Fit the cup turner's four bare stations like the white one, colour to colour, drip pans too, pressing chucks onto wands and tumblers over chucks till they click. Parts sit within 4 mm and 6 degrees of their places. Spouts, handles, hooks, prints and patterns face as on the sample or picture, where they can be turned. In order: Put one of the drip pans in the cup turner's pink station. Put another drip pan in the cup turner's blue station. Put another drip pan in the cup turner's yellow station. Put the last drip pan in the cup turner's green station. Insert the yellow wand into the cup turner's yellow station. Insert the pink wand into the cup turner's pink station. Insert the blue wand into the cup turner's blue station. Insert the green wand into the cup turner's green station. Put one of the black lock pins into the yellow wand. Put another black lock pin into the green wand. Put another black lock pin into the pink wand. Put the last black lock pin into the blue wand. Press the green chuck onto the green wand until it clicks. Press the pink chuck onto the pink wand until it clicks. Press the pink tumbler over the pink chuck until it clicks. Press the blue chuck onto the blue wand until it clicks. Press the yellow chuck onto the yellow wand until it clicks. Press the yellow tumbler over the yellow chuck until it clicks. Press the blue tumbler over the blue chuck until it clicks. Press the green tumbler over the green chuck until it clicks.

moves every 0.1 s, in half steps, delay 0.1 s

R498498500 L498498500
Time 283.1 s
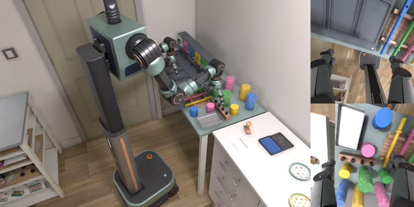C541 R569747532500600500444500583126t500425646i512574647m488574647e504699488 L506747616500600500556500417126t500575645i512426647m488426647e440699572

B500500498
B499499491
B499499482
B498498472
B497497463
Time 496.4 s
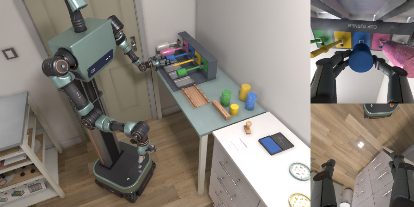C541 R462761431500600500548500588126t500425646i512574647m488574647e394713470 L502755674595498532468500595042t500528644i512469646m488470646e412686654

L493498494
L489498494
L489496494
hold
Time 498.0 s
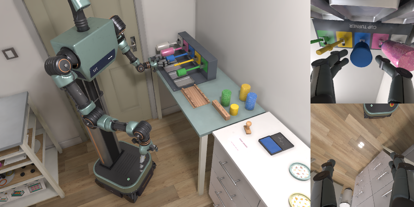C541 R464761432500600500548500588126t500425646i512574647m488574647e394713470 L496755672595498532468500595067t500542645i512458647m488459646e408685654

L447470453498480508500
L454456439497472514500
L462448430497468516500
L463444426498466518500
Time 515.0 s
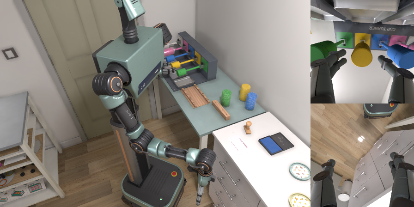C541 R531761386500600500548500587126t500425646i512574647m488574647e462713424 L505756644594499533467500594079t500548646i512453647m488453647e453681600

L489536418490488506500
L514538407488484508500
L534536403486484509500
L552528405487484513500
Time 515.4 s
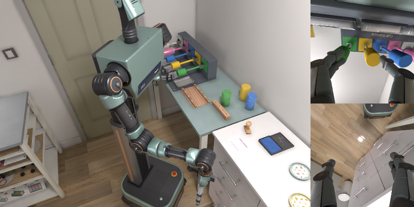C541 R531761386500600500548500587126t500425646i512574647m488574647e462713424 L502762629591504541459504591083t500550646i512451647m488451646e446682594

L562520413488482516500
L575510418486482517500
L586500427485482519500
L592490434485484521500
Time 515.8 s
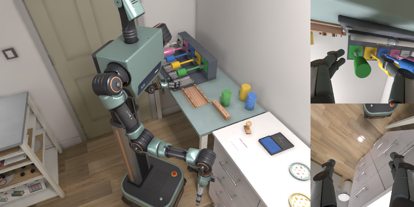C541 R531761386500600500548500587126t500425646i512574647m488574647e462713424 L515767610584517552447508584083t500550646i512450647m488451646e443682590

L595482443485488521500
L597476450484492519500
L598476454482494517500
L602474457480494516500
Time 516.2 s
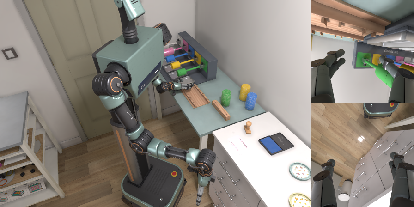C541 R531761386500600500548500587126t500425646i512574647m488574647e462713424 L535765598575535557437509577083t500551646i512450647m488451646e448684593

L598472462482494517500
L598470464484494519500
L600470465485492523500
L598470464486492526500
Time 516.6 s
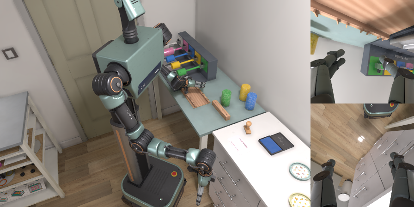C541 R531761386500600500548500587126t500425646i512574647m488574647e462713424 L556759589567551554433511573083t500551646i512450647m488451646e466688602

L597466460486494528500
L596464456483494529500
L594464455481494529500
L594464455479494528500
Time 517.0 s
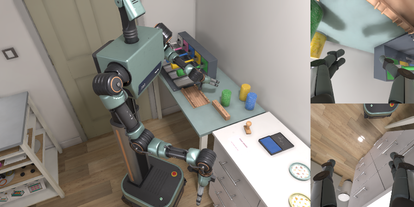C541 R531761386500600500548500587126t500425646i512574647m488574647e462713424 L574754582555566551429505570083t500551645i512450647m488451646e494690607

L595462458476494527500
L596464462474494527500
L596468466472496527500
L590478471470498524500
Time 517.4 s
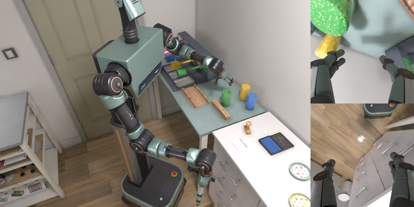C541 R531761386500600500548500587126t500425646i512574647m488574647e462713424 L597746572536585540425501566083t500551645i512450647m488451646e517690601

L586484474470498524500
L580494479470500524500
L576504480470502524500
L569512483472502523500
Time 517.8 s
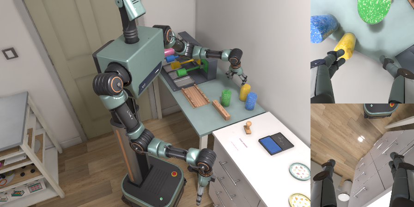C541 R531761386500600500548500587126t500425646i512574647m488574647e462713424 L615744567518596521424500564083t500551645i512450647m488451646e533692589

L559516484477502520500
L541516491482500515500
L524512493487500512500
L509504498
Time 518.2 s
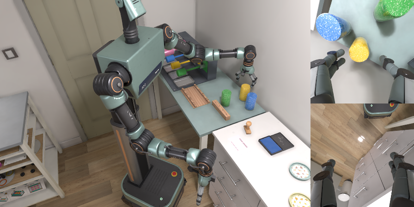C541 R531761386500600500548500587126t500425646i512574647m488574647e462713424 L628747563503600503424500565083t500551645i512450647m488451646e547690574

L500500500498500502500
L496498501
hold
hold
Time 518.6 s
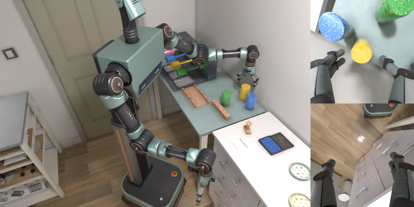C541 R531761386500600500548500587126t500425646i512574647m488574647e462713424 L630749563500600500424500565083t500551645i512450647m488451646e550688571

hold
hold
L496496499
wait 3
L496512501t500494500i500505500m500506500
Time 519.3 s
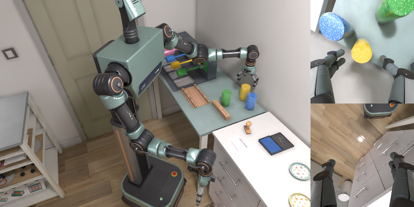C541 R531761386500600500548500587126t500425646i512574647m488574647e462713424 L630748563500600500424500565083t500551645i512450647m488451646e550689571

L497530503
L498542502i500505500
L498542502i500505500m500505500
L496536499i500505500m500505500
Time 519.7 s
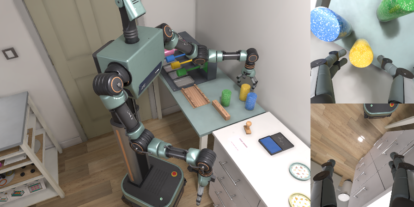C541 R531761386500600500548500587126t500425646i512574647m488574647e462713424 L630755563500600500424500565073t500545645i512455647m488456646e550689570

L496522499t500499500i500505500m500505500
L496510499t500496500i500505500m500505500
Lt500495500i500505500m500505500
Lt500495500i500505500m500505500
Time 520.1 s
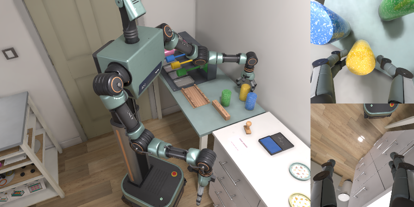C541 R531761386500600500548500587126t500425646i512574647m488574647e462713424 L630760563500600500424500565065t500543646i512461647m488461646e551690568

Lt500495500i500505500m500505500
Lt500495500i500505500m500505500
Lt500499500i500501500m500500501
Lt500487498i500509499m500509499
L498494500t500474494i500519496m500519496
L498480500t500465488i500527492m500527492
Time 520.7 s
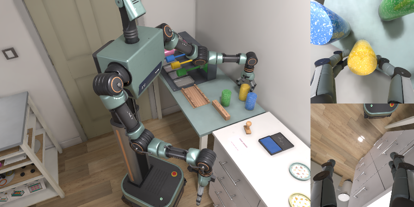C541 R531761386500600500548500587126t500425646i512574647m488574647e462713424 L630760563500600500424500565056t500538646i512465647m488465647e551690568

L496464501502500498500t500467489
L485460503509502496500t500466488i500529492m500528492
L472464506520504492500
L453470508529504488500
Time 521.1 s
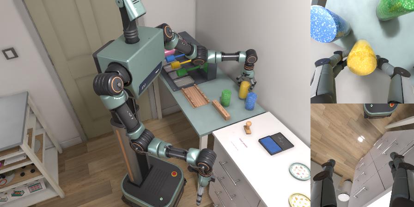C541 R531761386500600500548500587126t500425646i512574647m488574647e462713424 L628754564502600504425498566053t500536645i512466647m488466646e549691570

L442474512534504487500
L433478516534504485500
L429482517534506485500
L426486519536506485500
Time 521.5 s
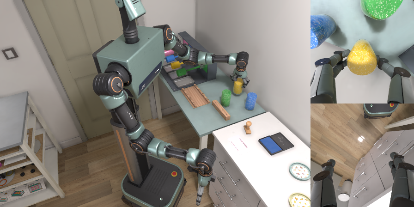C541 R531761386500600500548500587126t500425646i512574647m488574647e462713424 L617750567513595528426490567053t500536645i512466647m488466646e537697579

L424490520536506485500
L422492522534506485500
L419494525534508483500
L420494529534508483500
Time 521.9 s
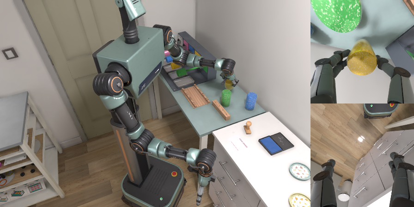C541 R531761386500600500548500587126t500425646i512574647m488574647e462713424 L602748572524583550428481567053t500536645i512465647m488466646e522701586

L415496532536510483500
L413494534536508483500
L410492535534508483500
L410488537534506483500
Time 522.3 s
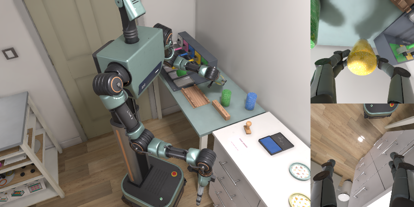C541 R531761386500600500548500587126t500425646i512574647m488574647e462713424 L586747579536567565430474566053t500536645i512465647m488466647e503704590

L407486539534506483500
L405484539535506481500
L404482538535506479500
L404480536535506481500
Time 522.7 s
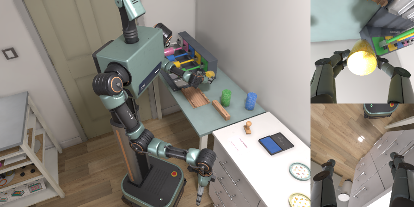C541 R531761386500600500548500587126t500425646i512574647m488574647e462713424 L565744588548541577429467562053t500536645i512465647m488466646e480702592

L402478536535506481500
L399480533534508483500
L397484532536508485500
L393488532538510486500
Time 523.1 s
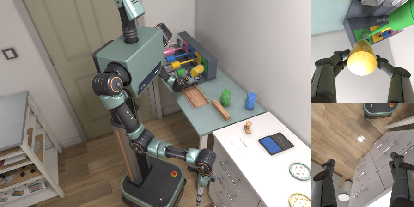C541 R531761386500600500548500587126t500425646i512574647m488574647e462713424 L544739595556515582427461557053t500536645i512465647m488466646e456695588

L390492533538510486500
L390496535536510487500
L389502537534512487500
L389510537531516488500
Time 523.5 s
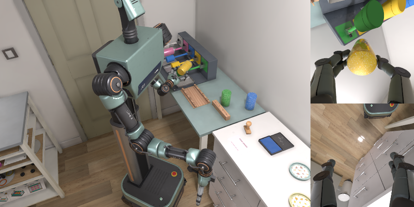C541 R531761386500600500548500587126t500425646i512574647m488574647e462713424 L522738602562489578428454551053t500536645i512465647m488466646e441686584

L393516540528518492500
L396522545525522497500
L401530550520526502500
L409536558512528511500
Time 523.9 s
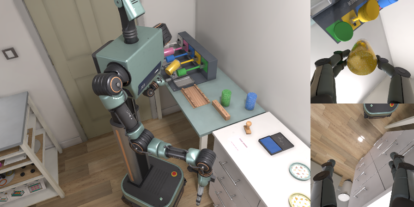C541 R531761386500600500548500587126t500425646i512574647m488574647e462713424 L500741610572472564433446552053t500536645i512465647m488466646e437682583

L415540567508528518500
L433540573505526526500
L449536575502524529500
L470528569500520527500
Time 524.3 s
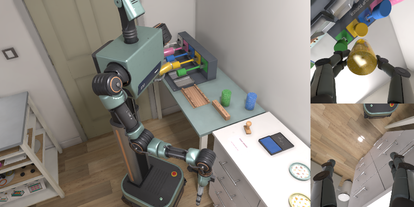C541 R531761386500600500548500587126t500425646i512574647m488574647e462713424 L484750624587481545454435561053t500536645i512465647m488466646e440683585

L484520562499518524500
L497514549497514522500
L505510534499510516500
L504504517500506508500
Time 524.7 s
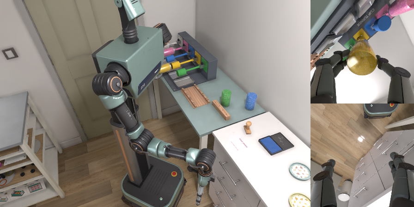C541 R531761386500600500548500587126t500425646i512574647m488574647e462713424 L482755635594497534474430566053t500536645i512465647m488466646e445684590

hold
L498498500
hold
hold
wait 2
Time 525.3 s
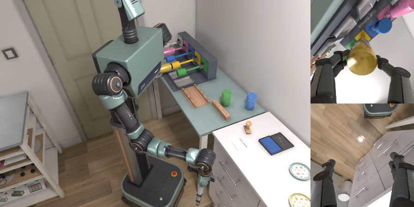C541 R531761386500600500548500587126t500425646i512574647m488574647e462713424 L482755637595499532476429567053t500536645i512465647m488466646e446684591

L500500498
hold
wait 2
L508498500500502498500
L516498501
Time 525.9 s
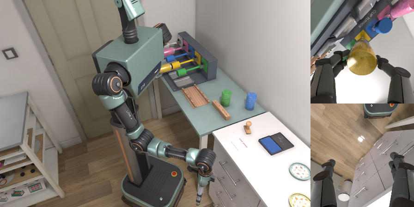C541 R531761386500600500548500587126t500425646i512574647m488574647e462713424 L483756637595499532476429567053t500536645i512465647m488466646e446684591

L521500505
L527498508500500498500
L546496514
L565496521
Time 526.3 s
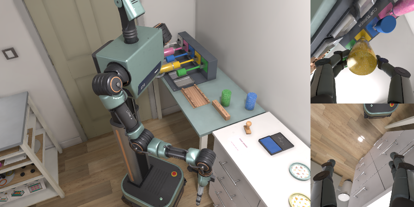C541 R531761386500600500548500587126t500425646i512574647m488574647e462713424 L488755638595497531476429567053t500536645i512465647m488466646e447684592

L578498527
L580502528
L572500524
L565498521
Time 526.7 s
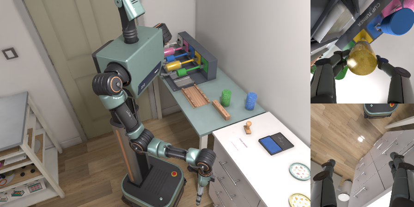C541 R531761386500600500548500587126t500425646i512574647m488574647e462713424 L504755644595497531476429567053t500536645i512466647m488466646e453683598

L549500517
L542500515
L536500512
L546500514
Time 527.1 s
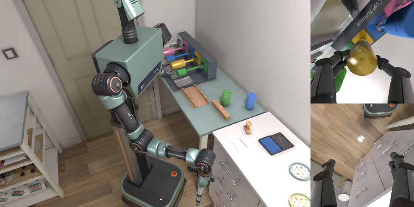C541 R530761386500600500548500588126t500425646i512574647m488574647e462713424 L512755647595497532476429566053t500536645i512466646m488466646e457682602

L548500515
L543500511
L522500503
L505498497
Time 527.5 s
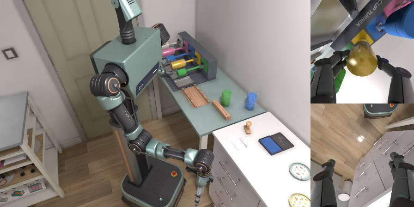C541 R529761385500600500548500588126t500425646i512574647m488574647e462713424 L512755647595498532476429566053t500536644i512465646m488466646e458682603

L497498495
L493498494
L493498494
hold
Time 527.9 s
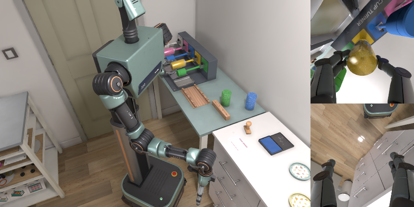C541 R531761386500600500549500587126t500425646i512574647m488574647e462713424 L512755646595497531476429567053t500536644i512466646m488466646e457681602

hold
hold
L502498500
L507498504
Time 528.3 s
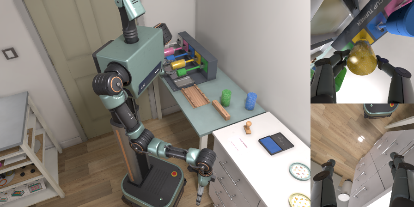C541 R531761386500600500548500587126t500425646i512574647m488574647e462713424 L512755646595497531476429567053t500536644i512465646m488466646e457681602

L507500504
L505502503
hold
L506502501
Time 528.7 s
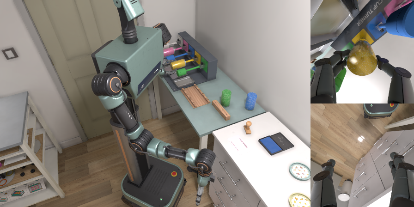C541 R530761386500600500548500588126t500425646i512574647m488574647e462713424 L512755646595497531476429566053t500536644i512465646m488466646e457682602

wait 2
L504502501t500482496i500515497m500514497
Lt500499500i500501500m500501500
L502502500t500501500i500499500m500499500
Lt500502500i500497500m500497500
Lt500502500i500496500m500496500
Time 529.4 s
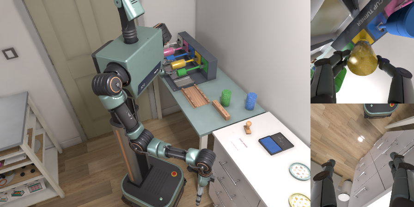C541 R531761386500600500548500587126t500425646i512574647m488574647e462713424 L512755646595497531476429566057t500539645i512465646m488465646e457682602

L500500500t500506500i500491500m500491500
L483498494t500513500i500487500m500487500
L464498488t500513501m500489500
L449500479t500506501
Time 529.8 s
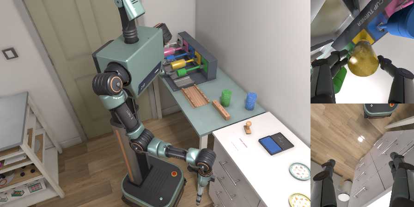C541 R531761386500600500548500587126t500425646i512574647m488574647e462713424 L512756646595497531476429567067t500543645i512459646m488459646e457682602

L444502467500496500500
L462506442497486495500t500498500
L486510417492476492500
L510508398489472494500
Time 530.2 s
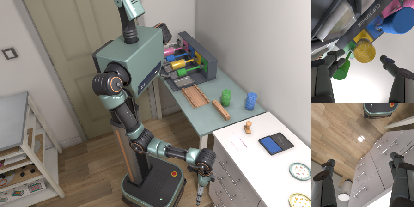C541 R531761386500600500548500587126t500425646i512574647m488574647e462713424 L502756639593497535472430566084t500552645i512451646m488451646e451682597

L528504391489472495500
L544496395488474497500
L555490399485474501500
L561482407483476504500
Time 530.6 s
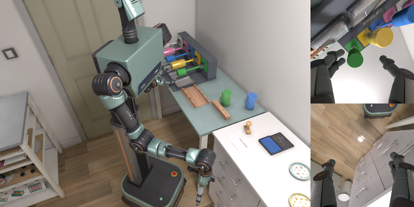C541 R531761386500600500548500587126t500425646i512574647m488574647e462713424 L507757618584497554456437564083t500551645i512450646m488451646e442682589

L571476411480476508500
L577472419479478510500
L582470426477480511500
L587470431473482512500
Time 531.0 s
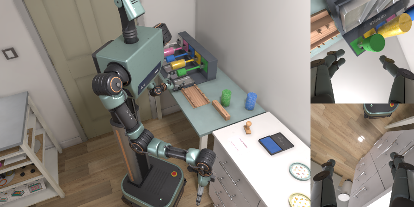C541 R531761386500600500548500587126t500425646i512574647m488574647e462713424 L519754602574507567448442563083t500551645i512450646m488451646e438683583

L588470437471484512500
L593472441471486510500
L594474447472488508500
L599478450469488510500
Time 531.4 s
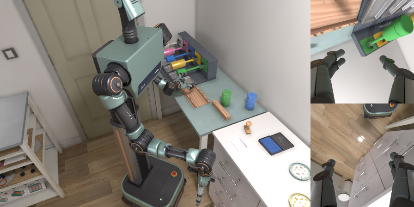C541 R531761386500600500548500587126t500425646i512574647m488574647e462713424 L537749587563527573444451567083t500551645i512450646m488451646e444692579

L599482452469486510500
L599484452471488512500
L599482448470488514500
L597484450470488516500
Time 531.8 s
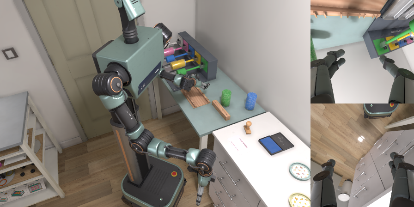C541 R531761386500600500548500587126t500425646i512574647m488574647e462713424 L560745575552549570440463571083t500551645i512450646m488451646e465705580

L597486450467488517500
L595488449467490517500
L595488449467490517500
L593490451466488517500
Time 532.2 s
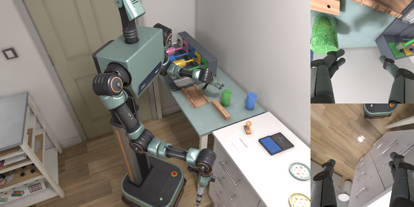C541 R531761386500600500548500587126t500425646i512574647m488574647e462713424 L581742564540569560438472573083t500551645i512450646m488451646e495712578

L592492453466486515500
L592496455466486515500
L587498458466488513500
L587500460466488513500
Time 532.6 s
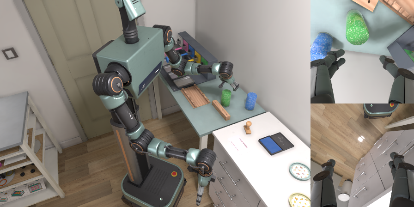C541 R531761386500600500548500587126t500425646i512574647m488574647e462713424 L601742554525586545434482572083t500551645i512450646m488451646e521709571

L584502461466488515500
L583506465466490515500
L581512469466490515500
L568518472468492513500
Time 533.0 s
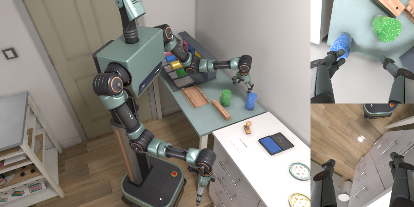C541 R531761386500600500548500587126t500425646i512574647m488574647e462713424 L619743546512596524429491570083t500551645i512450646m488451646e540701562

L559520476471492512500
L539520482477492509500
L523516489482494506500
L510510494
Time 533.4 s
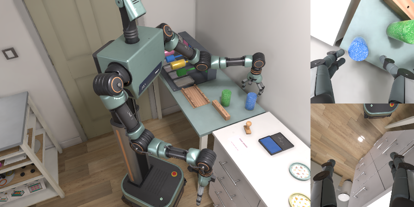C541 R531761386500600500548500587126t500425646i512574647m488574647e462713424 L632747540501600504425498566083t500551645i512450646m488451646e553691555

hold
hold
L496498501500500500500
hold
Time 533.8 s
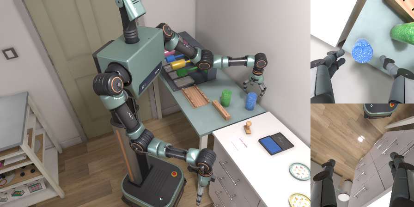C541 R531761386500600500548500587126t500425646i512574647m488574647e462713424 L634749539500600500424500565083t500551645i512450646m488451646e555689554

hold
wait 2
L496496501
hold
L496496501
